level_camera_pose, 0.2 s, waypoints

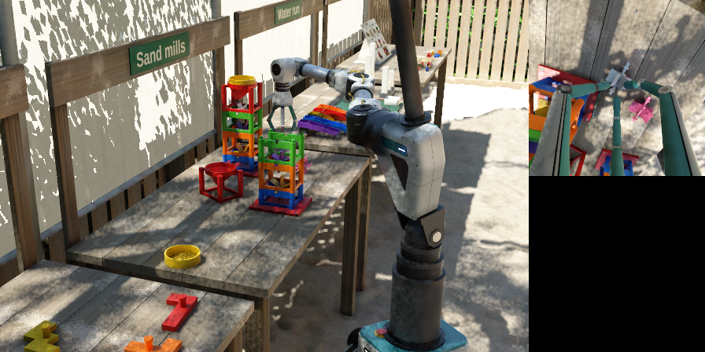R 74 799 2632, 1 100 -1, 85 -1 -52, 30, tips 0 -22 199, 19 11 199, -18 10 200. Base. Camera 903, 0 34 94, 100 0 0
R518700908501600499585499448030t500500500i500500500m500500500 B500500500

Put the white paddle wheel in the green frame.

R518702908500600499586500449030
